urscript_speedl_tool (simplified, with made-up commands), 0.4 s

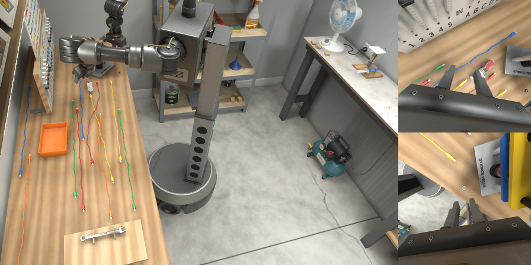R -375 1057 1592, 0 100 0, -91 0 41, 24. L -535 1076 1340, -41 88 22, 47 0 88, 43. Base. Camera 2050, 9 73 68, 99 -12 0

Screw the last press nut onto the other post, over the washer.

right: speedl(in_tool([0.001, -0.004, 0.174, 0.02, 0.00, -1.07]), a=5)
right: rq_move(199)
left: speedl(in_tool([0.000, 0.000, 0.000, 0.00, 0.00, 0.00]), a=5)
left: rq_move(155)
set_base([0.000, 0.000, 0.000])
